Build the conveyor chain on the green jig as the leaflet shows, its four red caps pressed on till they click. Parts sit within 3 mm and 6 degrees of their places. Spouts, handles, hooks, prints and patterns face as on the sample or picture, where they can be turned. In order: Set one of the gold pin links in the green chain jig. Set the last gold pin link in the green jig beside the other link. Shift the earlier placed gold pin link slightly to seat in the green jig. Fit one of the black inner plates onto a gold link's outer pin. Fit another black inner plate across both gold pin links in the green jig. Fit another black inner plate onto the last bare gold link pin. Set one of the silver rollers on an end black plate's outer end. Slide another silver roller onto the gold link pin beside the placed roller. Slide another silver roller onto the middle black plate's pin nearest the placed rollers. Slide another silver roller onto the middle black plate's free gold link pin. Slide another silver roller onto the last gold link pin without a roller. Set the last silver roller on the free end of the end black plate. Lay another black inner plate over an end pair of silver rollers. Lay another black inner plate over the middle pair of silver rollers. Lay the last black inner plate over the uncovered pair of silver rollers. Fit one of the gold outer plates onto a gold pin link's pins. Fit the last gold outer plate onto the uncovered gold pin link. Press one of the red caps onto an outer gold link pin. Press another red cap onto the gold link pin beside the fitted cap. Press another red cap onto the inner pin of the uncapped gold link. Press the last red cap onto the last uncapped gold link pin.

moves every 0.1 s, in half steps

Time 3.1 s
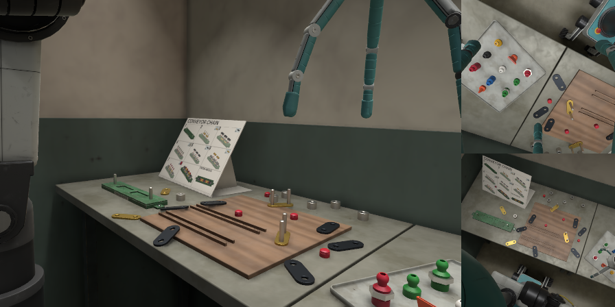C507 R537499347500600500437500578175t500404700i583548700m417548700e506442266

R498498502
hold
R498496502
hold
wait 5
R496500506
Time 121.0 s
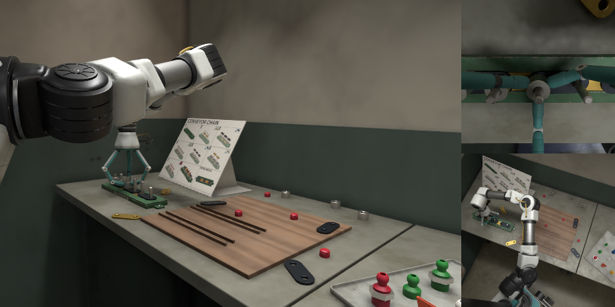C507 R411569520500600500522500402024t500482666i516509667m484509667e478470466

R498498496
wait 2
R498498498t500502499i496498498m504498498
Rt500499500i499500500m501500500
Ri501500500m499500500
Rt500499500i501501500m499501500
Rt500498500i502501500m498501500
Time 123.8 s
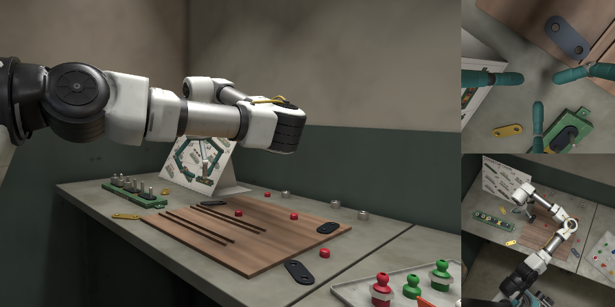C507 R478557498505600506427508432041t500474667i523514667m477513667e522506423

R608504478504550498500e510578445
R607506484506550498500e510550447
R607506490506550498500e512528449
R608506498506550498500e513506455
R608508506506550498500e511500465
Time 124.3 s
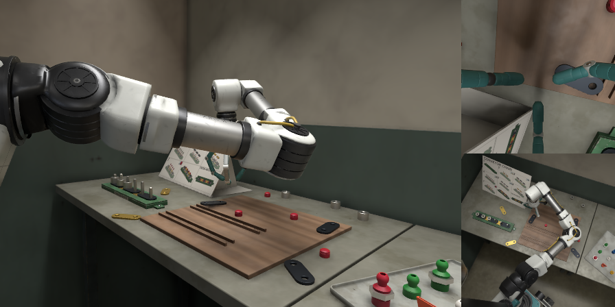C507 R501559496508599508408510463041t500474667i523514667m477513667e524517412

R609508516508550499500e508500472
R609508522508548499500
R608510532508548501500
R607512540508548501500
R607514552508550501500
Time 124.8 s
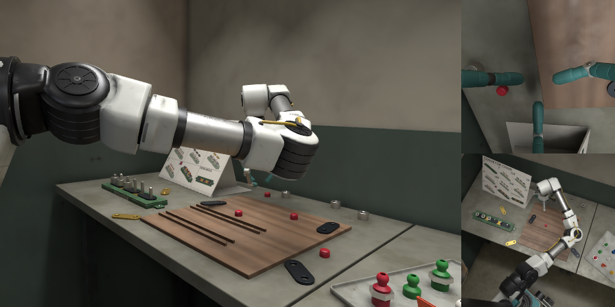C507 R523562502510599509401510497041t500474667i523514667m477513667e525517410

R606516562510550501500
R603522572510548501500
R599524575510544501500
R580526566508536499500
R559524550506526498500
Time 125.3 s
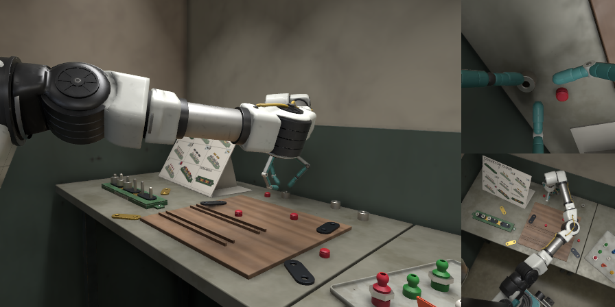C507 R543567517511599511404508528041t500474667i523514667m477513667e523508419

R534516529506516498500
R515506511504508498500
hold
hold
hold
hold
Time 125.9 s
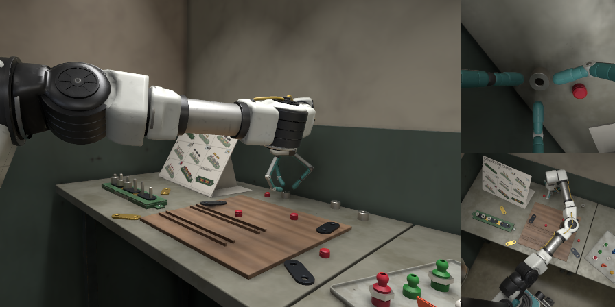C507 R546569520513598512406508533041t500474667i523514667m477513667e522505422

R498510496
R498520498
R498528498
R498524498
R498516496
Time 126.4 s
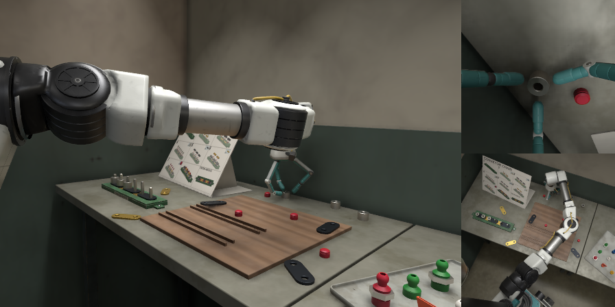C507 R547573520513598512406508533041t500474667i523514667m477513667e522505422

hold
hold
hold
hold
Rt500505500i496498500m504498500
hold
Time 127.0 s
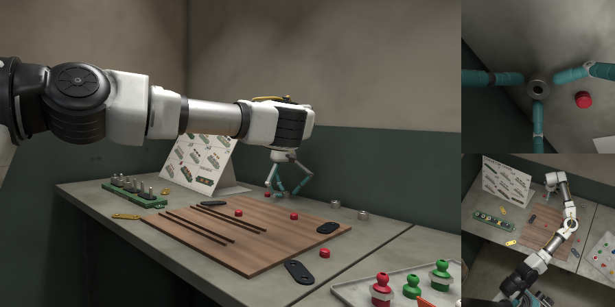C507 R547574520513598512406508533039t500475667i523513667m478513667e522505422

Rt500505500i496498500m504498500
Rt500505500i496498500m504498500
Rt500505500i496498500m504498500
Rt500505500i496498500m504498500
Rt500499500i501500500m500499500
Rt500502498i498498498m502498498
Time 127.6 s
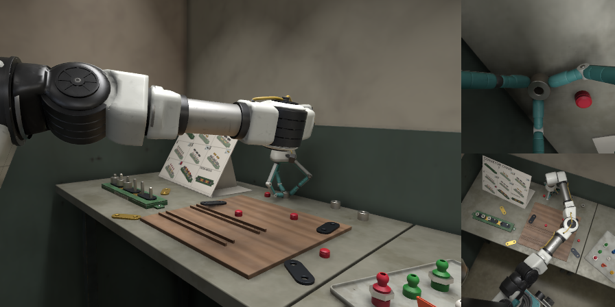C507 R547574520513598512406508533026t500482668i517511668m483510668e522505422

Rt500505497i495496497m505497497
hold
hold
hold
R494488494
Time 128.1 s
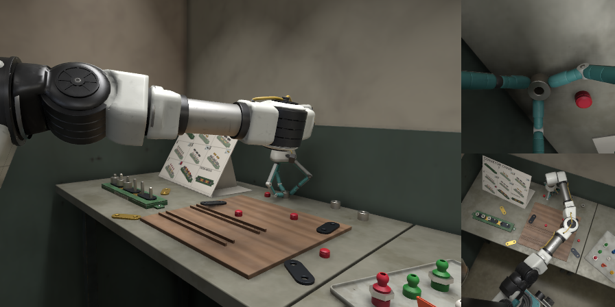C507 R547574520513598512406508533025t500483667i517510667m484510667e522505422

R491472489500498500500
R472458476500492500500
R443450454498486500500
R415452434498478502500
R395454422496474502500t500505498i493496497m505497498
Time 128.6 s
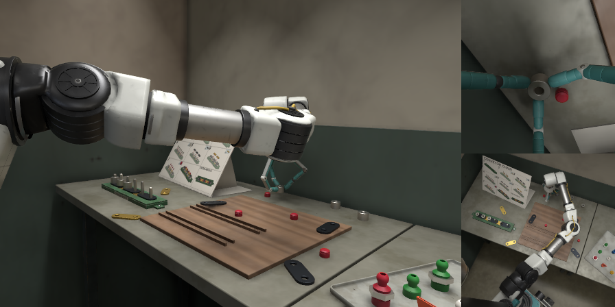C507 R539568515512599512404508526024t500483667i517510667m484510667e523511417

R383458419496470502500t500506497m506496497
R375464423496468500500i492495496
R371468429496468502500
R366470436496466502500e504512478
R362472444496466502500m507496497e507484488
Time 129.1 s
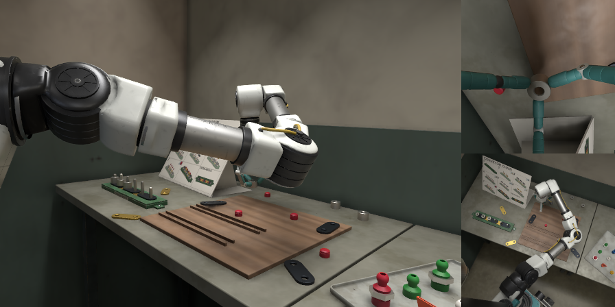C507 R514561501509599513400508505024t500483667i517510667m484510667e524521409

R357474452496464502500e506474500
R354476462496464502500e503468516
R352478471496464504500
R351480481496464504500
R350482491498464504500
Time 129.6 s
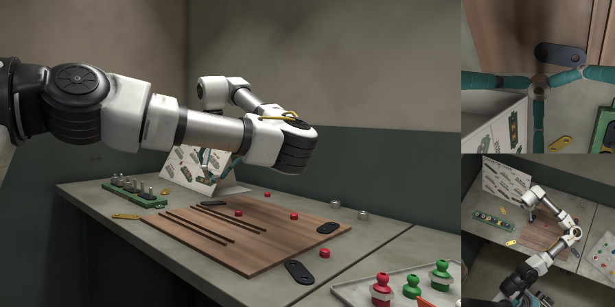C507 R485557494506599513402508480024t500483667i517510667m485510667e524514413

R352484499498464504500
R351484509498464504500
R352486518498464502500
R356488528500464502500
R357492536500466502500
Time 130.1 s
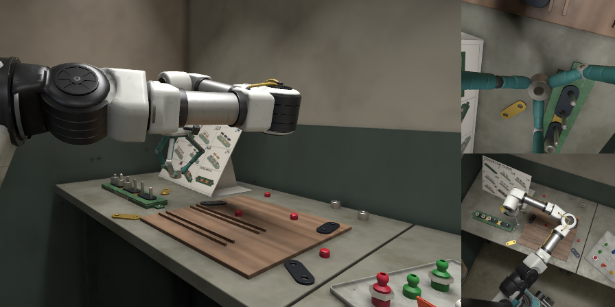C507 R454554496502599512411507456024t500483667i517510667m485510667e519495429

R358494546502466504500
R362498552502468504500
R368504557502468504500
R386510554502474504500e416446578
R411518544502480502500e433472561
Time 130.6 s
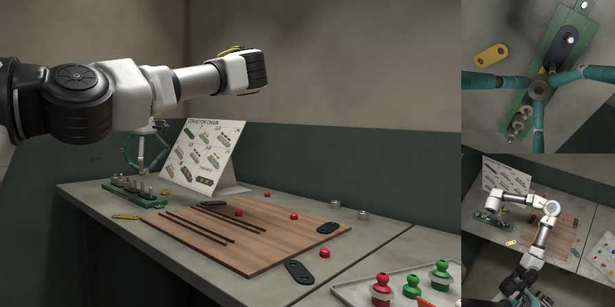C507 R427554507498599512423506437024t500483667i517510667m485510667e502474449

R442518530502486502500
Rt500505498i491495495m506496497
hold
R496498500
hold
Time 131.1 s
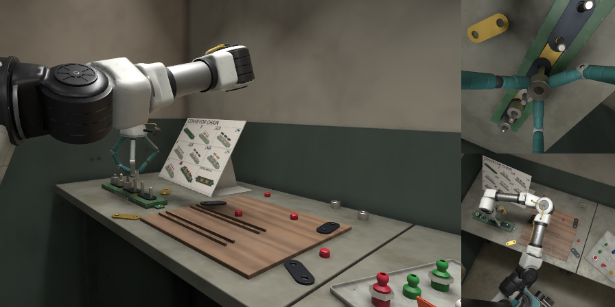C507 R420557511497599512427506432024t500483667i517510667m484509667e496472454

hold
R500496498498500500500
R500498498496500500500
R502500498492500497500
R502506498492500495500
R502516498492500497500
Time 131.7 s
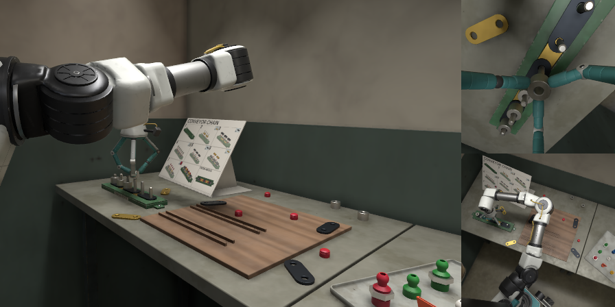C507 R420557511497599510427504432024t500483667i517510667m484509667e495472455

R500530498
R500540498
R500544498
R500542496
R498536496
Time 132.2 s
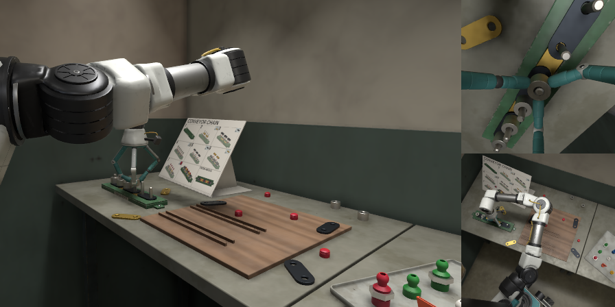C507 R420565511498600507427503432024t500483667i517510667m484509667e494474457

R498524496
hold
hold
hold
R498498498t500504498i493496496m505497498
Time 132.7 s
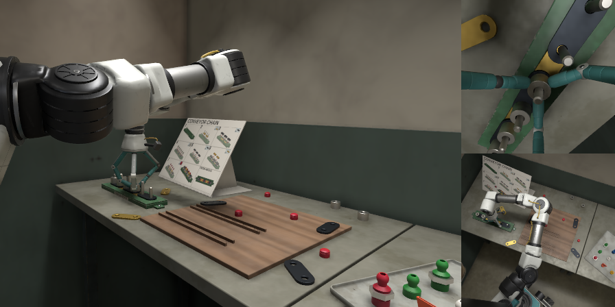C507 R420569511498600507427503432024t500483667i517510667m484509667e493475457

R498500498t500501500i498499499m502499500
Rt500499500i501500500m499500500
R500498498t500499500i501501500m499501500
R500498498500500498500t500498500i501501500m498501500
R500494498t500497500i502501500m498501500
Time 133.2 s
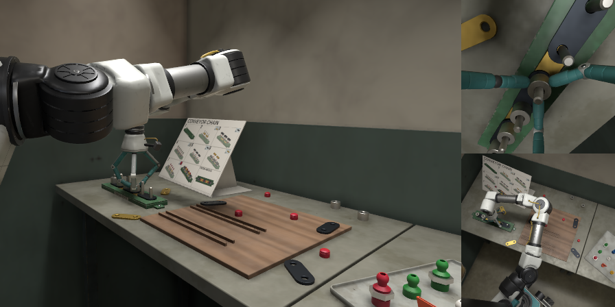C507 R420569511498600507427503432027t500482667i518511668m483510667e493475457

R498476498t500493500i505502500m495503500
R502454496t500493500i505502500m495503500e509500493
R527436490500504500500i503501500
R560432480500510500500m498501501
R596444471498516502500
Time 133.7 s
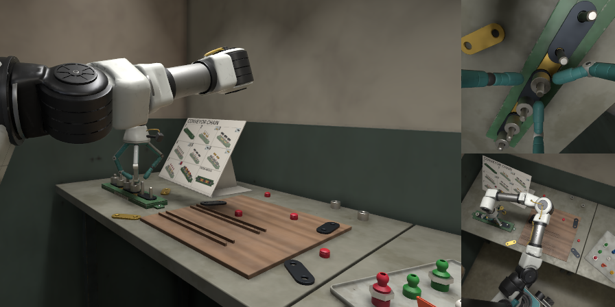C507 R424561510499600507425504434041t500473667i523513668m477514667e497474454

R619462464498520502500
R631480463498522502500
R635488462498522500500
R635492462498522500500
R635496460496522498500
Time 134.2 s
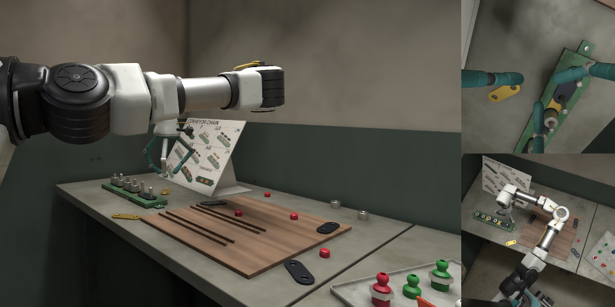C507 R450556503498600507416502445041t500473667i523513668m477514668e515487435

R635498460496522498500
R635498462496522498500
R637500462498522500500e530602418
R637500462498522500500
R637502460498524498500
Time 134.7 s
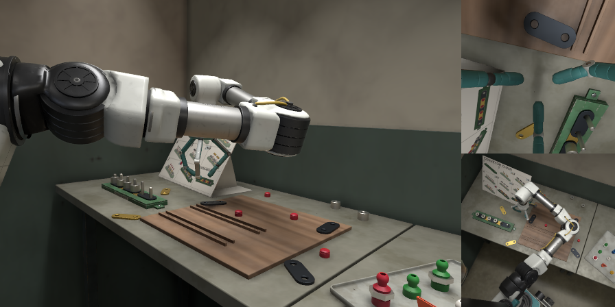C507 R476556497498600505410500457041t500473667i523513668m477514668e523509418

R637502460496524498500e513556431
R637502460496524498500e515526431
R637502460496522498500e515510433
R637502460498522498500e515500433
R637504462498522498500
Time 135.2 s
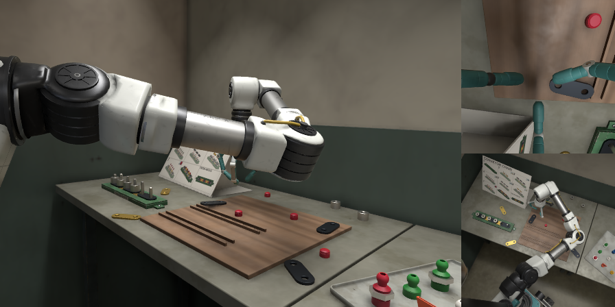C507 R507557488498600503403499474041t500473667i523513668m477514668e526517404

R637504462498522498500
R637504462498522498500
R637506460498522498500
R637508460498522498500
R635510462498522498500
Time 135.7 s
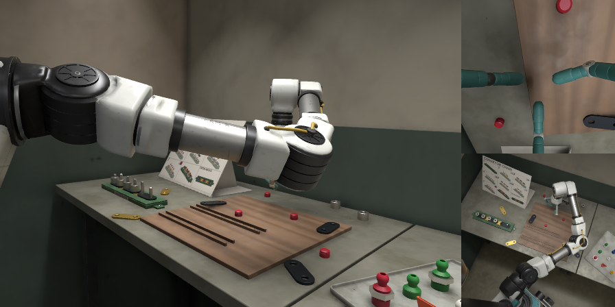C507 R536559480498600502401499490041t500473667i523513668m477514668e527519396

R635510462498522498500
R635512462498522498500
R635512460498522498500
R635514462498522498500
R635516462498522496500
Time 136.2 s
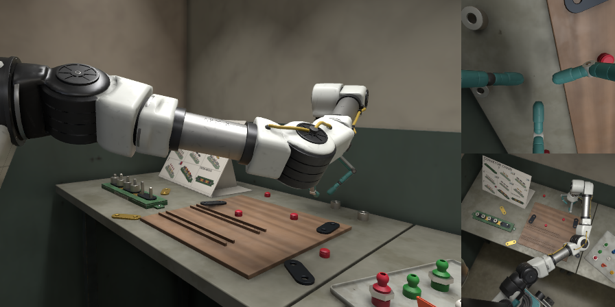C507 R561562474498600501400498504041t500473667i523513668m477514668e527517395

R631520463498522496500
R623524465500520496500
R598528469500516498500
R572528477500512498500
R541520487498508496500
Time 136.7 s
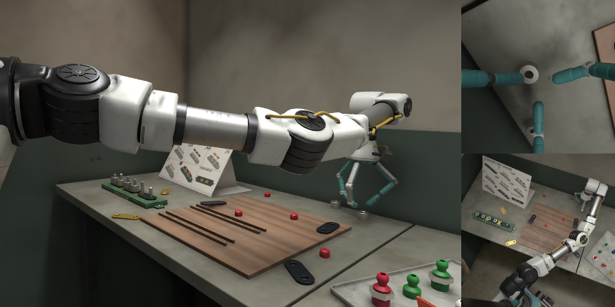C507 R587568467498600500402498518041t500473667i523513668m477514668e528511401

hold
hold
hold
hold
hold
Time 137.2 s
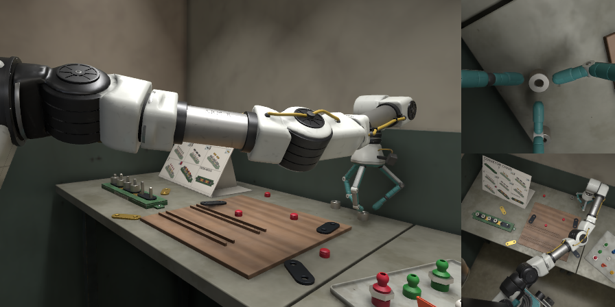C507 R590569466500600500402500520041t500473667i523513668m477514668e527511401

R496508498502500500500
R496520498
R496528498
R496526498
hold
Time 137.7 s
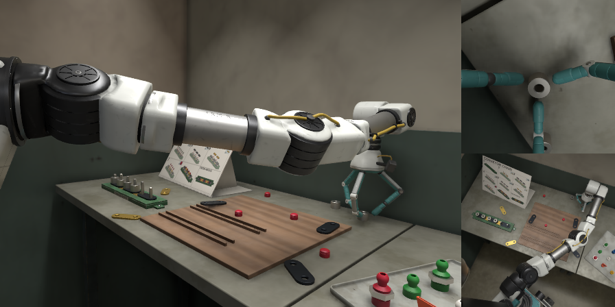C507 R590574466500600500402500520041t500473667i523513668m477514668e527512401

R496506496
hold
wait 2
Rt500503500i497499500m502498500
Rt500505500i495498500m504497500
Rt500505500i496498500m504497500
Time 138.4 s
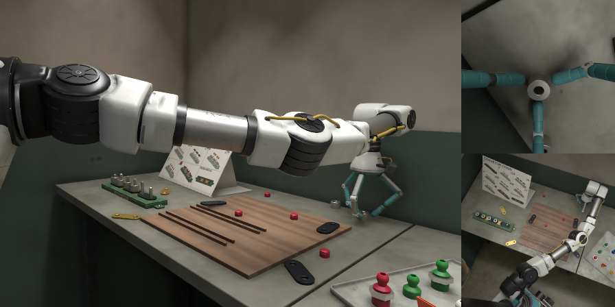C507 R590575466500600500402500520036t500476667i521512668m479512668e527513401

Rt500505500i496497500m505497500
Rt500505500i496497500m505498500
Rt500505500i496497500m505498500
Rt500501500i499500499m501499499
Rt500502498i496498497m504497497
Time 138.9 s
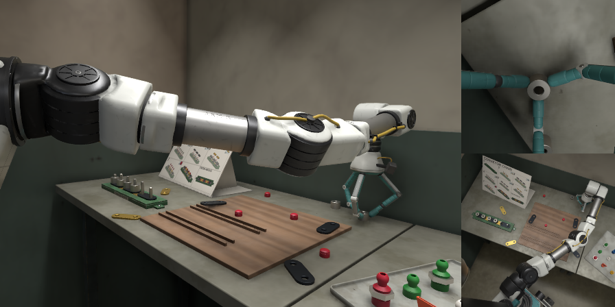C507 R590574466500600500402500520026t500482668i517510668m483510668e527513401

Rt500505497i493496496m507496496
Rt500506496i492495496m508496496
hold
hold
R496494498
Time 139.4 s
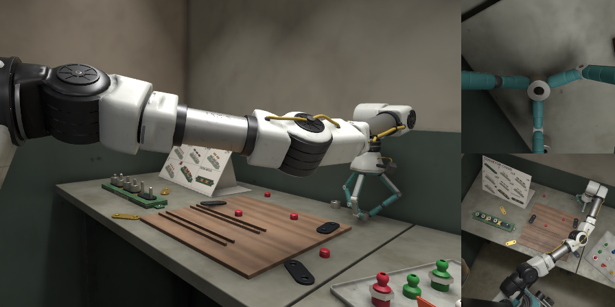C507 R590575466500600500402500520024t500482666i516509667m484509667e527513401

R492480497t500505498
R482466501500498500500
R451456507500492500500
R419452514500486500500
R388456520500482500500
